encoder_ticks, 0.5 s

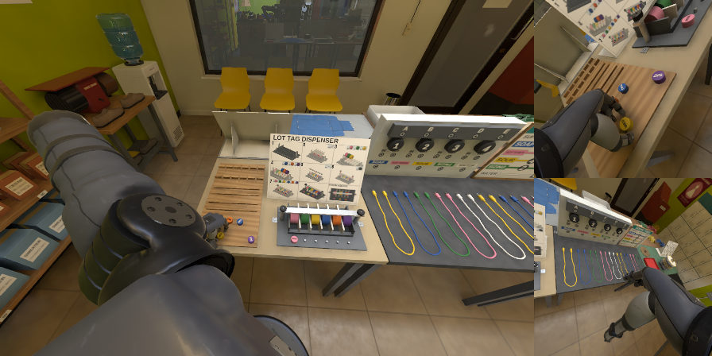R joints 110 54 -73 103 -99 95 -133, 532 -255 505, 0 0 -100, 100 0 0, 96, tips 15 -12 123, 21 106 124, 4 106 125, -13 107 122, -28 104 102. L joints 43 100 -122 129 -37 -45 128, 206 423 26, 0 1 -100, -97 -24 0, 22, tips 15 -21 124, 15 -72 125, 7 -44 74, -10 -40 66, -22 -39 59. Torso joints 767. Base. Head 46 45. Camera 106 58 681, 49 50 -71, 72 -70 0
3300,2667,1218,3222,924,3132,534,96,15,-12,123,21,106,124,4,106,125,-13,107,122,-28,104,102,2537,3183,658,3520,1622,1537,3503,22,15,-21,124,15,-72,125,7,-44,74,-10,-40,66,-22,-39,59,767,0,0,2048,2571,2565

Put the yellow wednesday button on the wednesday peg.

3300,2667,1218,3222,924,3132,534,96,15,-12,123,21,106,124,4,106,125,-13,107,122,-28,104,102,2537,3183,658,3520,1623,1537,3503,0,15,-33,123,16,-59,124,7,-44,72,-10,-40,64,-21,-39,58,767,0,0,2048,2569,2565
